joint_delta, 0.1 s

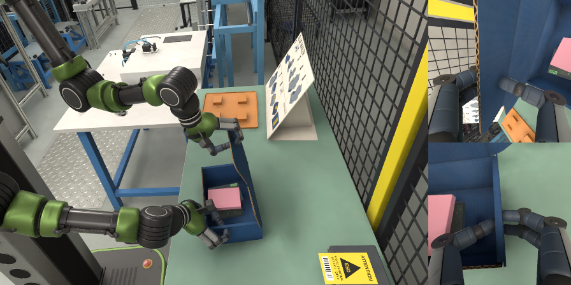R joints -1 -5 78 61 -48 38, 557 -139 56, 71 3 -71, 4 -100 0, 4, tips 0 -11 128, 12 10 130, -12 10 130. L joints -29 13 95 -6 -98 31, 611 6 246, 78 5 -63, -63 -3 -78, 0, tips 0 7 126, 12 -9 129, -12 -8 129. Torso joints 808. Base. Camera 581 -629 788, -4 77 -64, 99 -3 -10

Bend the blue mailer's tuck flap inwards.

R501502499501496499496t500516488i500485491m500487493 L467434526426637537500t500487492i500511494m500514492 B500500500
